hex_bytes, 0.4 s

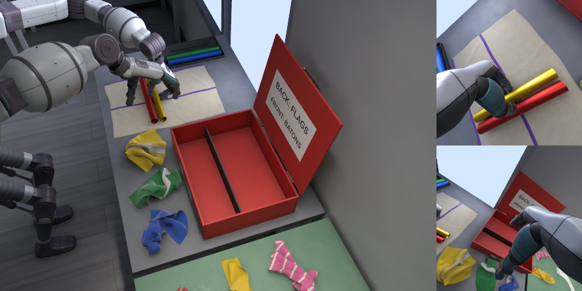R -213 850 882, 0 100 0, 95 0 32, 119, tips 21 -14 152, 30 130 154, 6 130 155. L -282 1214 1273, -50 85 -16, -81 -52 -27, 37, tips 22 -29 154, 30 -86 155, 6 -86 154. Base. Camera 1254, 0 78 63, 100 0 0

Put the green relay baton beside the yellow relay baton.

8008008008008008000008008008008008008008008008007F681C8107DF7F27F5B0B800800800800800800800800800800800800
